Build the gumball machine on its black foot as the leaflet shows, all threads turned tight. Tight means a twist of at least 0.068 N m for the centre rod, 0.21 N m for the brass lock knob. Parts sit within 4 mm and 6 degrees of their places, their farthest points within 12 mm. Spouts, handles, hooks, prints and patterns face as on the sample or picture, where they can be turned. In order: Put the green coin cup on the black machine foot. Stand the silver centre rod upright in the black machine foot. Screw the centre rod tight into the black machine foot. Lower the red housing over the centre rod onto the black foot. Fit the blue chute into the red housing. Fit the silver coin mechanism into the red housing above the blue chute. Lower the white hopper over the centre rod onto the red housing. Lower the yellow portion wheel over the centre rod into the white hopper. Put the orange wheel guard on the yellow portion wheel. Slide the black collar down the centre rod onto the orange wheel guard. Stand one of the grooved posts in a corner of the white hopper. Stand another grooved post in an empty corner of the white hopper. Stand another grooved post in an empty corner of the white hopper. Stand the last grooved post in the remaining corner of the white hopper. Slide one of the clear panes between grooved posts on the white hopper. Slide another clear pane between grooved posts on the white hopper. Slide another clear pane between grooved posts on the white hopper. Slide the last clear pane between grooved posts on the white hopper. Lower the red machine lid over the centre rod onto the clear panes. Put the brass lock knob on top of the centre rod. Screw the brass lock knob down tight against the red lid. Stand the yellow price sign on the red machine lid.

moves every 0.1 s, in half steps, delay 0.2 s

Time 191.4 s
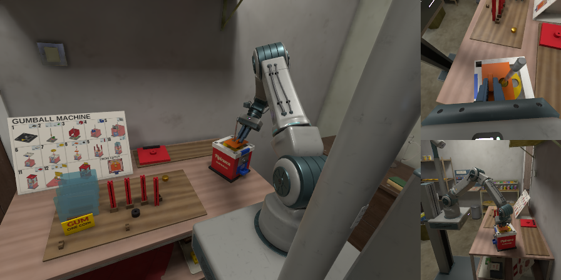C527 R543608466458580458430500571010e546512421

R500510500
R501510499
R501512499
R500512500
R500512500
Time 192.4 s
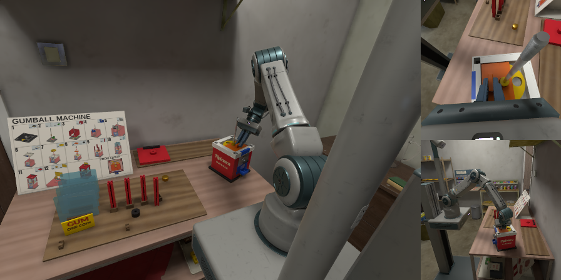C527 R543614466457580458430500571010e547515423

hold
hold
hold
hold
R500500500500500500510
R500500500500500500506
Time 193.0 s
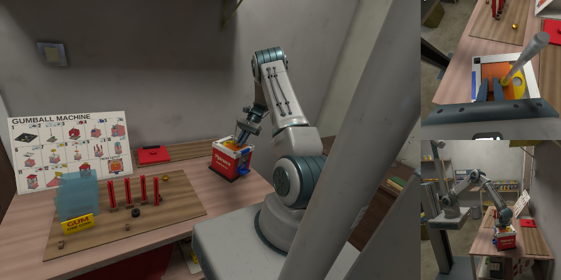C527 R543614466458580458430500571010e547515423

hold
hold
hold
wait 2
R503480503
R504456504
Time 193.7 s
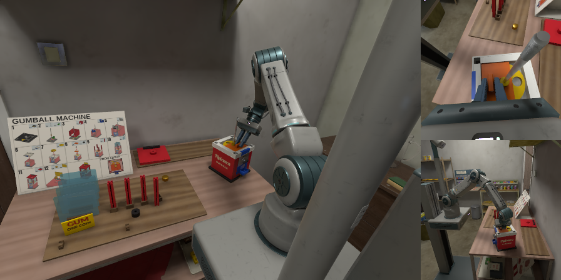C527 R543614466458580458430500571016e547515423

R508422509
R511398509
R514380512
R511376509
R497392500503498497500
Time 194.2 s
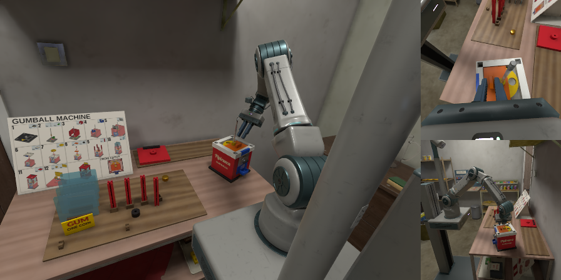C527 R545597468458580458430500571016e549507417

R480418486509496494500
R453448462516494490500
R430468442524494485500
R409488426529492481500
R402500419532492478500
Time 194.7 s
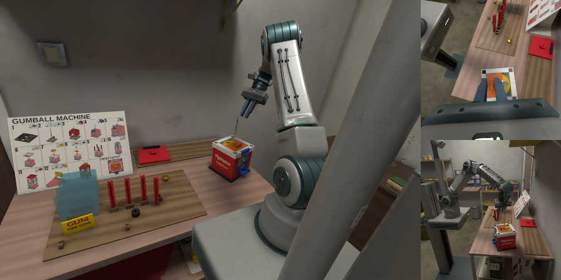C527 R540575464463585464428498569016e544492401

R400506416532490478500
R401506418532490478500
R398506418532490478500
R400506419534492478500
R400508419534492478500
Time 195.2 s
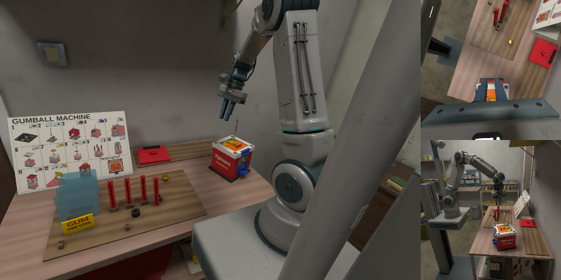C527 R515575443483598487422494562016e539477371

R401512418533490479500
R400522419532490478500
R401530420530492479534
R404538421530492479500e436512465
R405546422530492479500
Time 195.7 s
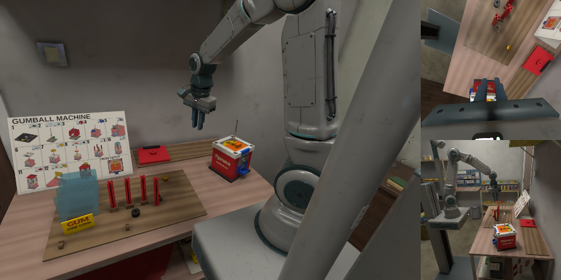C527 R489579423502599516415493552016e535474356

R408556425530492479500
R411564428530494482500
R415572429529494484500
R419578431526492483500
R423586435523492483500
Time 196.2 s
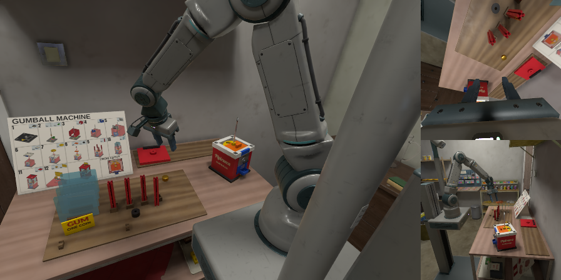C527 R465593404517589542411496545050e510484345

R429592441521494485500
R441606451519494488500
R455618462514496492500
R475620480510498496500
R489610491504498499500
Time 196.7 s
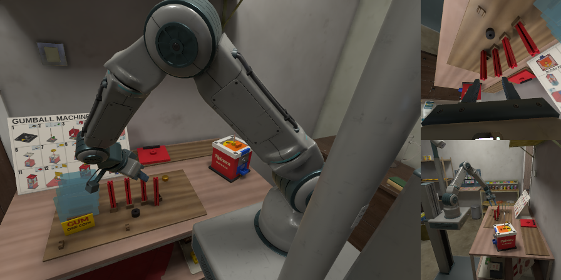C527 R447617389525576560408500539050e484508330

R499582499
R500554500
R501526501
hold
hold
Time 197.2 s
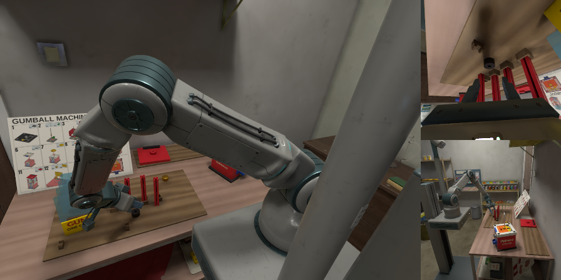C527 R445639387526574562408500538050e475523327

hold
hold
hold
hold
R500520500
R500540500
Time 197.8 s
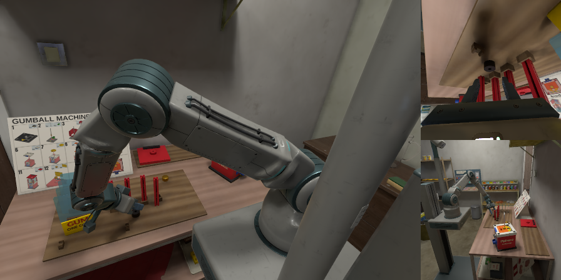C527 R445639387526574562408500538050e475523327

R501550499
R500542500
R500526500
hold
hold
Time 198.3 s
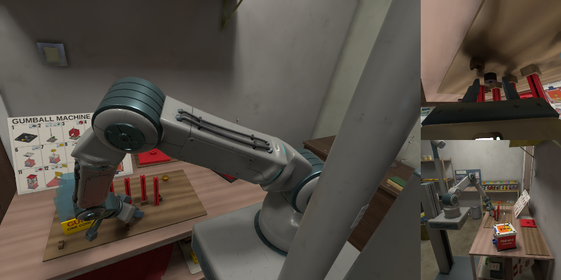C527 R445649387526574562408500538050e471531326

R501500499500500500460
R501500499500500500460
R500500500500500500460
hold
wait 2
R501500501500500500471
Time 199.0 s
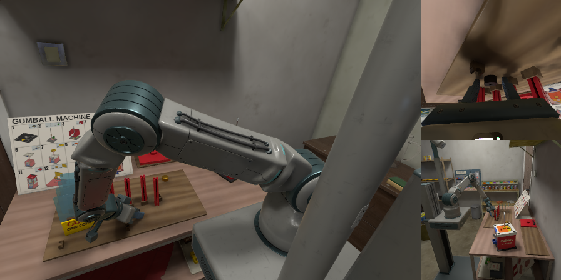C527 R445649387526574562408500538041e471531326

hold
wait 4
R500480500
R500458500
R500424500
R503400500
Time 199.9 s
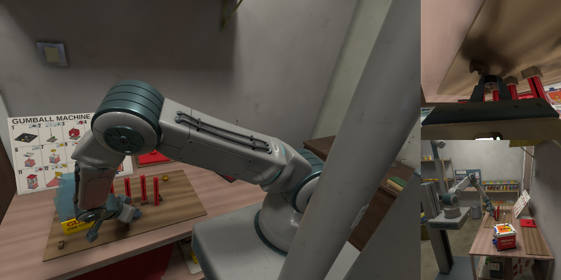C527 R445646387526574562408500538028e473528326

R504378504500502500500e549408516
R514372512500506500500
R533380532500514500500
R554398550501522499500
R575422569500528497500
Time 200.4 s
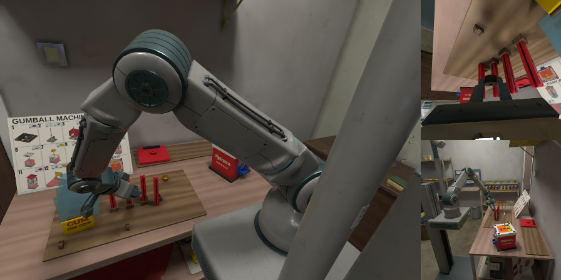C527 R447619388527575561409500540028e485506330

R588440582500534500500
R596452588500536500500
R597456589501538499500
R597458587501538499500
R596458588500538500500
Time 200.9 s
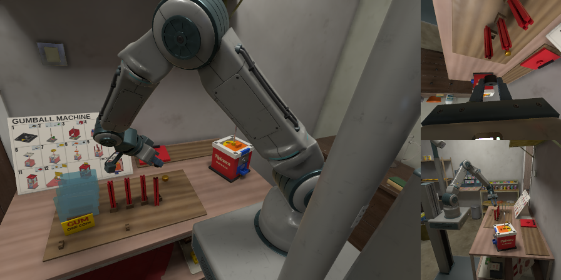C527 R468601407543574552423500564028e495495342

R596456588500536500500
R596456588500536500500
R595456587500536500500
R595458587500538500500
R595458587500538500500
